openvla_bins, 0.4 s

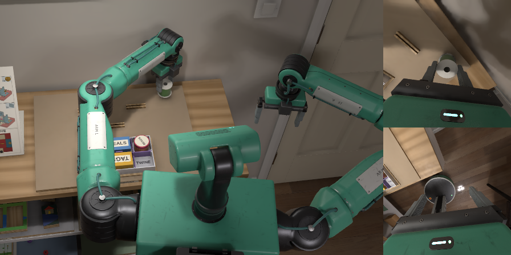R 253 -21 1679, -10 62 77, 99 8 6, 110. L -96 -155 2044, -11 63 77, 66 -54 53, 51. Base. Camera 1570, 10 -62 -78

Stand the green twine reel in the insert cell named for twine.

128 128 128 128 128 128 255 123 142 74 129 122 122 113 128 128 128
